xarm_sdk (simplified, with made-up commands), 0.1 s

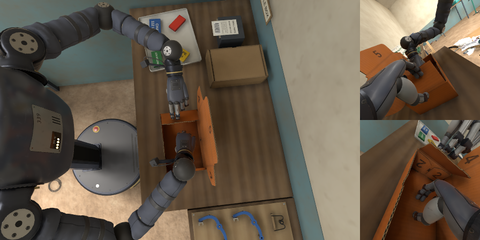R 495 -49 17, 1 -2 -100, 17 99 -1, 31, tips 12 20 124, 23 65 124, 6 67 124, -10 42 59, -21 41 53. L 482 77 116, 0 -42 -91, 0 91 -42, 47, tips 15 -16 124, 24 -77 125, 6 -78 126, -10 -41 66, -21 -39 59. Base. Camera 474 -149 902, 3 23 -97, 99 -12 0
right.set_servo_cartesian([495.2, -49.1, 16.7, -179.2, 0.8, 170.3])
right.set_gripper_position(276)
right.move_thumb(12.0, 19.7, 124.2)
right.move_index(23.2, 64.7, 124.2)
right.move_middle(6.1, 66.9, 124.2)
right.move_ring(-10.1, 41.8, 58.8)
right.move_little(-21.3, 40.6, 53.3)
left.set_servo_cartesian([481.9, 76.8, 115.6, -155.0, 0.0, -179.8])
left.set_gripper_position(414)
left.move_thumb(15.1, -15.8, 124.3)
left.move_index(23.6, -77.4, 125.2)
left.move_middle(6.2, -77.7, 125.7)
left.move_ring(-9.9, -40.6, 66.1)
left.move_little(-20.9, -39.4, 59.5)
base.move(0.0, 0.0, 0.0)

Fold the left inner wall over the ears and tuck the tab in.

right.set_servo_cartesian([493.8, -49.3, -3.5, -180.0, -0.1, 170.4])
right.set_gripper_position(138)
right.move_thumb(15.4, 30.9, 123.0)
right.move_index(23.1, 66.3, 124.9)
right.move_middle(6.1, 66.2, 124.2)
right.move_ring(-10.1, 41.9, 57.4)
right.move_little(-21.4, 40.7, 52.1)
left.set_servo_cartesian([484.9, 68.6, 96.0, -152.9, -0.2, -179.7])
left.set_gripper_position(418)
left.move_thumb(15.3, -16.3, 124.5)
left.move_index(23.7, -77.8, 125.3)
left.move_middle(6.2, -78.4, 126.0)
left.move_ring(-10.0, -40.3, 65.9)
left.move_little(-21.2, -39.7, 59.6)
